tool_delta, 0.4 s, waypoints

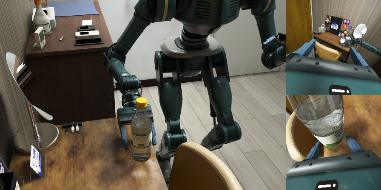R -6 629 681, 20 57 -80, -97 -1 -25, 80. L 458 391 872, -74 7 -67, -67 5 74, 110. Camera 670, 0 55 84, 100 0 0

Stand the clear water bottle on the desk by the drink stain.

R506500515500500500500 L500500500
